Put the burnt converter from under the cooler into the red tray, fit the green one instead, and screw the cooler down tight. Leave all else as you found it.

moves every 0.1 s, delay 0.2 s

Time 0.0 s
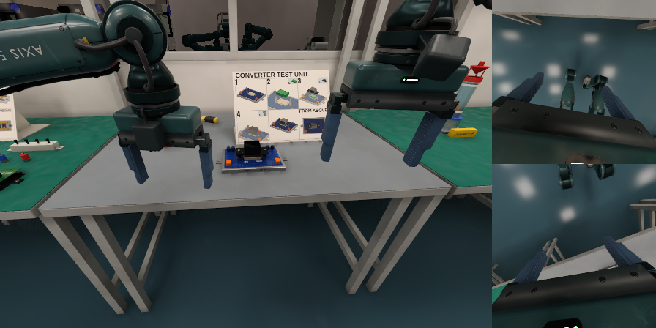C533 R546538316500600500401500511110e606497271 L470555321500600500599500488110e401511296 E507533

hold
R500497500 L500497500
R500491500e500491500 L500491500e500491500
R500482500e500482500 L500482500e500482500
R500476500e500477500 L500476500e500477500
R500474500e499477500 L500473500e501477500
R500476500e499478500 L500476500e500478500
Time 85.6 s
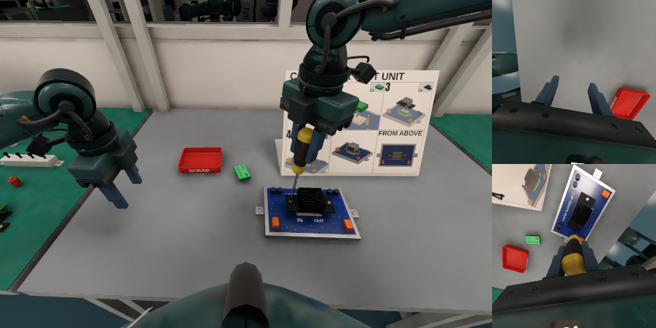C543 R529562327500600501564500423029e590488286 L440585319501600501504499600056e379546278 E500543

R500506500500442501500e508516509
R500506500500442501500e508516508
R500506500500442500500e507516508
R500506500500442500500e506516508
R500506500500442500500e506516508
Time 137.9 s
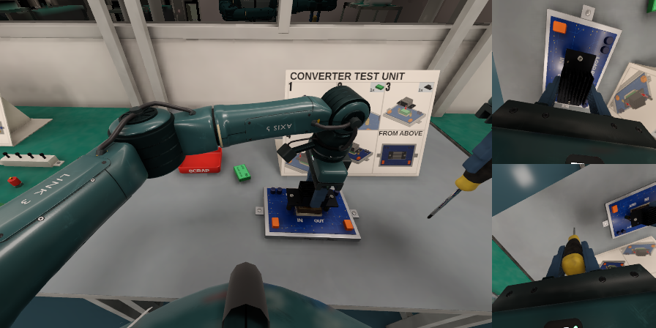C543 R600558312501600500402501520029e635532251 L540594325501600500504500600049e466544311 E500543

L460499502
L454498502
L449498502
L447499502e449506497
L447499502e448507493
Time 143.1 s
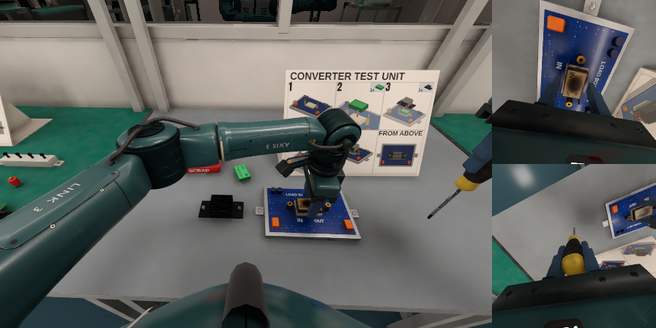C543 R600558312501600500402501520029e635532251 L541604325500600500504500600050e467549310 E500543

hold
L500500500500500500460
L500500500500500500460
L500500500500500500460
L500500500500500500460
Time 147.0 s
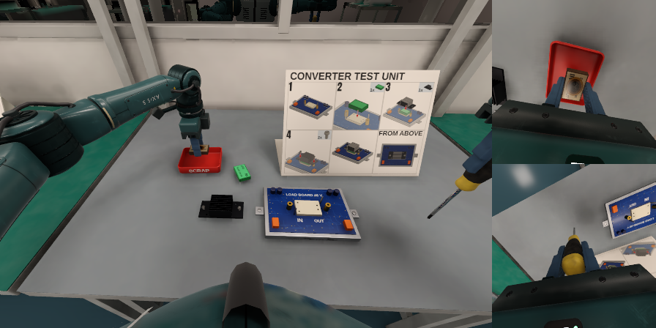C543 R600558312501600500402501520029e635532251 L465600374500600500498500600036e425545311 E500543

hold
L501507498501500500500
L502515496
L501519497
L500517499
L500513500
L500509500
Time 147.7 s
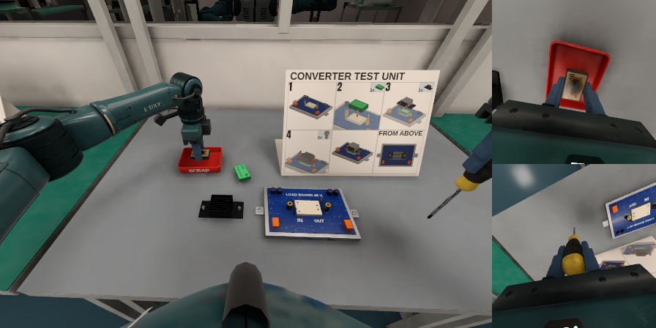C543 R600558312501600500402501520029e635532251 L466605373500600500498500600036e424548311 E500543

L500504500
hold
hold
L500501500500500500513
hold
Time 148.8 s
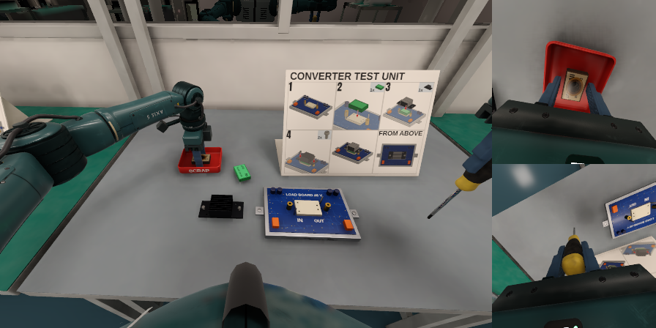C543 R600558312501600500402501520029e635532251 L466610373500600501498499600049e424550310 E500543

L502469499500488499500
L506466497500476499500
L517473492500463500500
L528484487499454500500
L535493484499449500500
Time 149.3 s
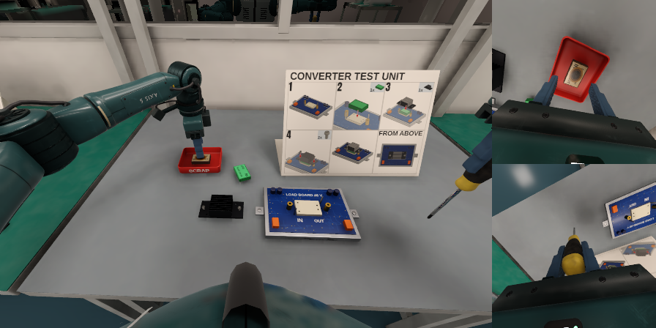C543 R600558312501600500402501520029e635532251 L469595371501600501466499594060e424543311 E500543

L536498484500448500500
L536502483500448500500
L535504484500449500500
L534507484500450500500e518509502
L531508486500454499500e518511502
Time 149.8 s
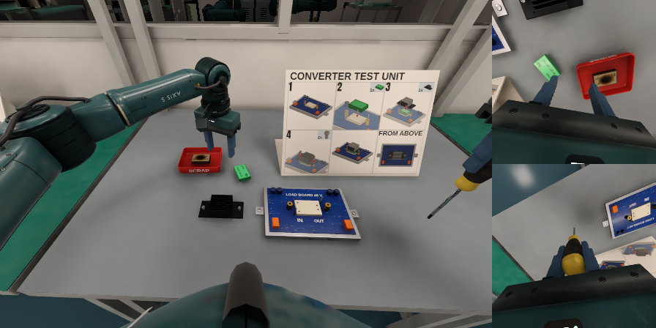C543 R600558312501600500402501520029e635532251 L488594363500600501404500527060e432544313 E500543

L525509488500462499500
L518508491500471500500
L510505496500484500500
hold
hold
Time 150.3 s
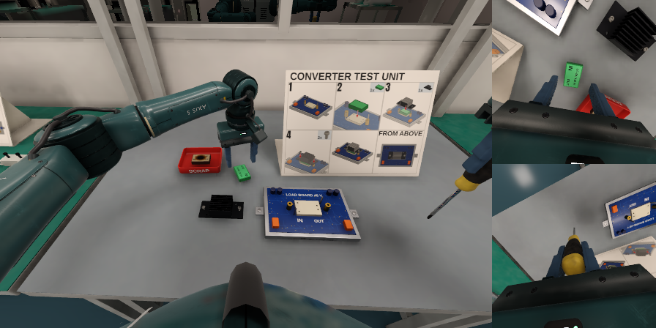C543 R600558312501600500402501520029e635532251 L500598357500600501406500467060e439548313 E500543

hold
hold
L499509500499500500494
L499518501
L499523502
L500522501
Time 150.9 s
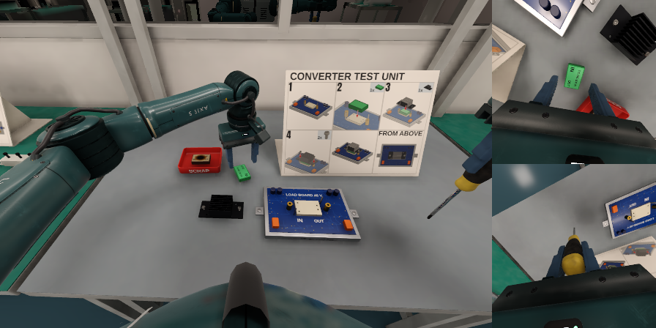C543 R600558312501600500402501520029e635532251 L500599357500600500406500466056e439549313 E500543

L500518500
L500513500
hold
L500502500
hold
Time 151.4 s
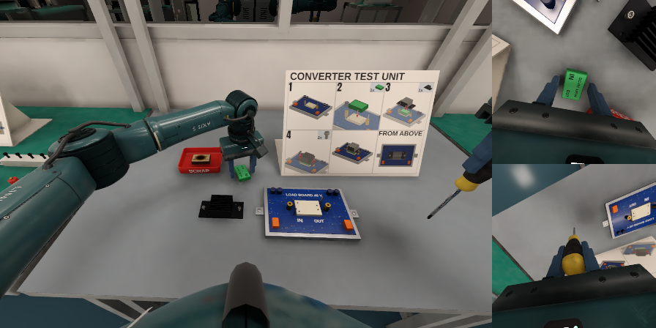C543 R600558312501600500402501520029e635532251 L499610358500600500406500466054e440554312 E500543

L500500500500500500460
L500500500500500500460
L500500500500500500460
L500500500500500500460
L500500500500500500490
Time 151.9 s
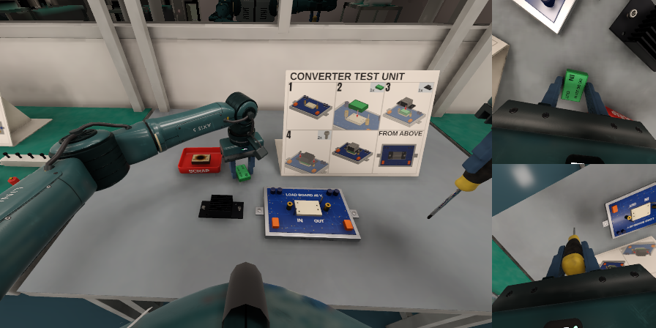C543 R600558312501600500402501520029e635532251 L499610358500600500406500466039e440554312 E500543

L500500500500500500490
L500500500500500500490
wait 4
L500493500
L500486500
L500479500500504500500
L501475499500511500500
L504469497500522500500
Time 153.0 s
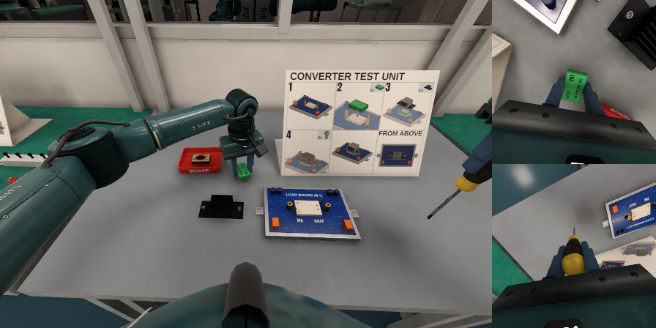C543 R600558312501600500402501520029e635532251 L499607358500600500406500466036e439553313 E500543

L509468493500531500500
L521477484500539500500
L532489474500543500500
L538497469500545500500
L540500468500546500500
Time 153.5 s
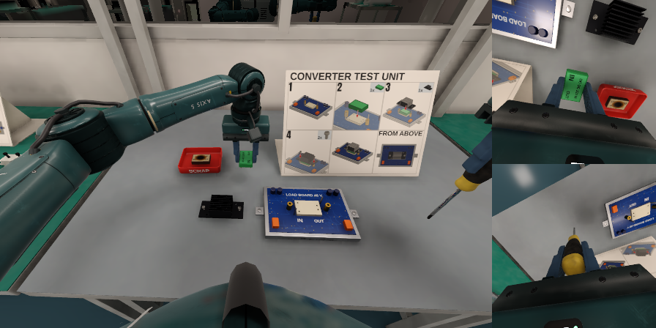C543 R600558312501600500402501520029e635532251 L506593353500600500402500519036e443545314 E500543

L540500469500547500500
L539500469500546500500
L537500470500543500500
L535500473500540500500
L531501476499536500500
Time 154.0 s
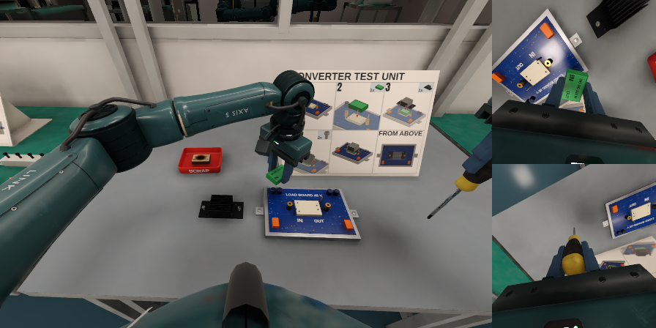C543 R600558312501600500402501520029e635532251 L525593337500600500444500583036e454544313 E500543

L526503479499531500500
L518509485500521499500
L510515492500510499500
L504516497
L501512499
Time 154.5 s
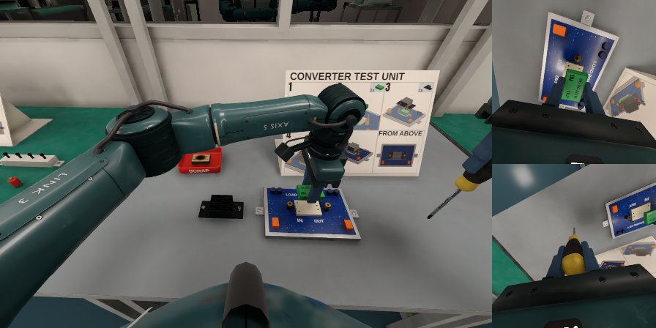C543 R600558312501600500402501520029e635532251 L540595325500600500502500600036e467545311 E500543

L500507500
hold
hold
hold
hold
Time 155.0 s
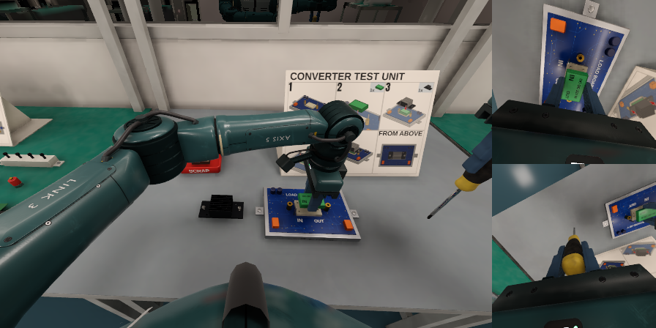C543 R600558312501600500402501520029e635532251 L541600324500600500503500600036e467547310 E500543

L499504500
L499508501
L499508501
L500506500
L500506500
L500505500
L500503500
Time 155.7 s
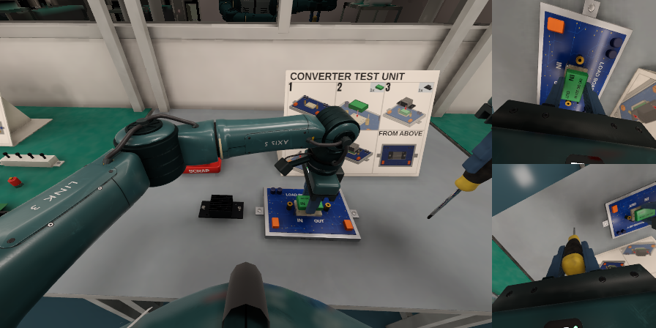C543 R600558312501600500402501520029e635532251 L541603325500600500503500600036e467548310 E500543

hold
hold
hold
L500502500
L500504500
hold
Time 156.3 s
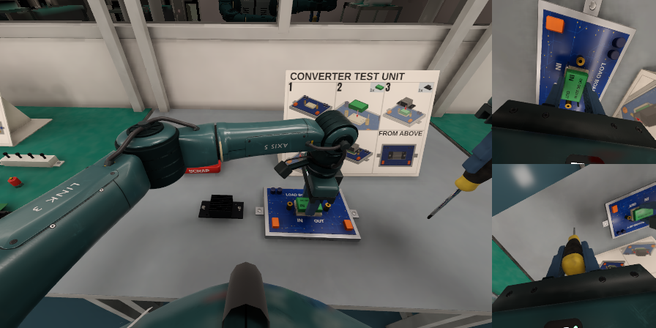C543 R600558312501600500402501520029e635532251 L541605325500600500503500600036e467549310 E500543

hold
L500500500
L500499500500500500514
hold
hold
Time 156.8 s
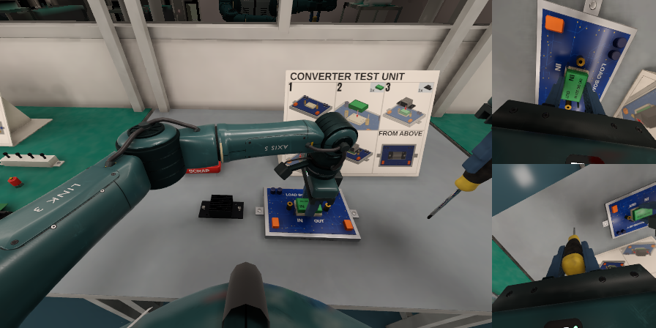C543 R600558312501600500402501520029e635532251 L541605325500600500503500600036e467549310 E500543

hold
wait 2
L500491500
L498483500500500500516
L490478500
L479479500
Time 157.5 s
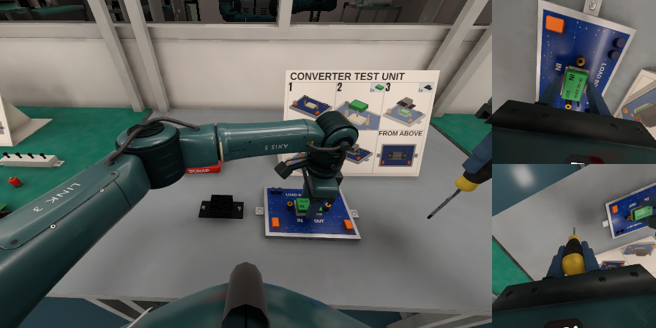C543 R600558312501600500402501520029e635532251 L541604325500600500503500600050e467549310 E500543

L466486501
L456496502e457503507
L452500502e453506504
L452500501
L452500501
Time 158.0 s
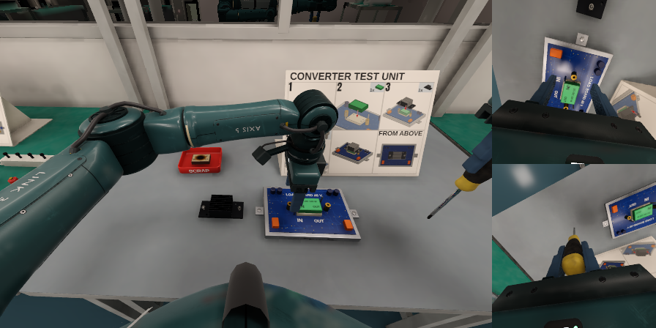C543 R600558312501600500402501520029e635531251 L527595325500600500503500600066e453545313 E500543

L451501502
L452500502
L454500501
L460501501
L468503501
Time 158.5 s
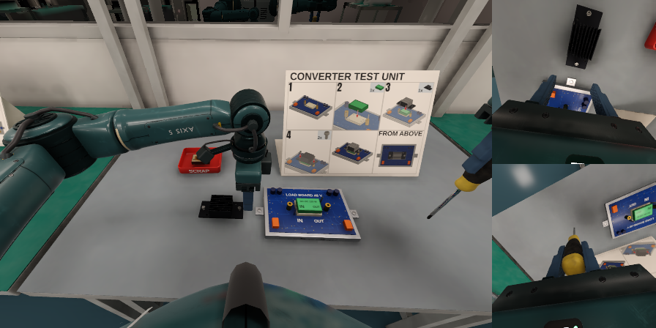C543 R600558312501600500402501520029e635532251 L501596326500600500503500600066e427547312 E500543

L479508501
L490512501
L497509500
L499503500
hold
